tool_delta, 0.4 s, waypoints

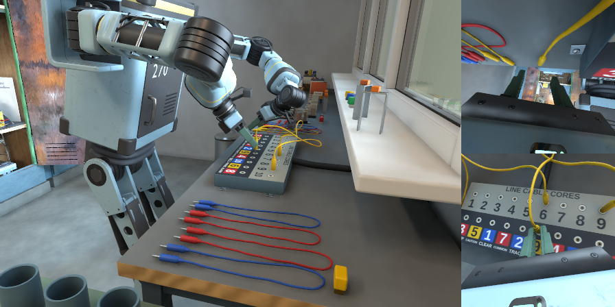R 72 276 937, 64 76 7, 12 -1 -99, 11. L 105 299 1252, -57 64 51, -67 0 -74, 52. Base. Camera 347, 1 32 95, 100 -2 0

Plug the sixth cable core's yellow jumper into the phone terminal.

R497500504500500500489 L500500500
